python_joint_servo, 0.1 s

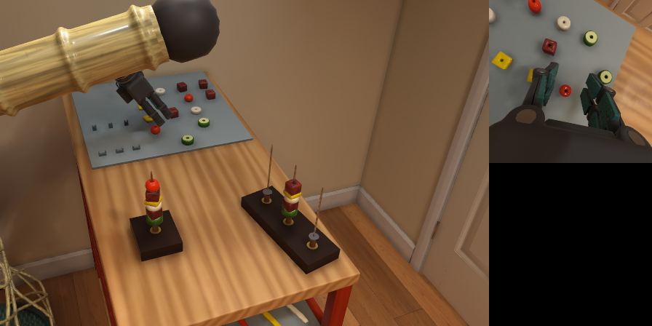R joints 107 13 63 119 61 68 107, 639 136 75, 51 8 -86, 15 -99 0, 52. Torso joints 631. Base. Camera 305 -1060 803, 37 72 -59, 90 -42 5
arm.servo_j([1.870, 0.227, 1.102, 2.077, 1.062, 1.182, 1.868])
arm.gripper.move(0.052)
torso.move(0.631)
base.move(0.000, 0.000, 0.000)

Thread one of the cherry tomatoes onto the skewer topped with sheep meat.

arm.servo_j([1.870, 0.232, 1.100, 2.081, 1.060, 1.180, 1.867])
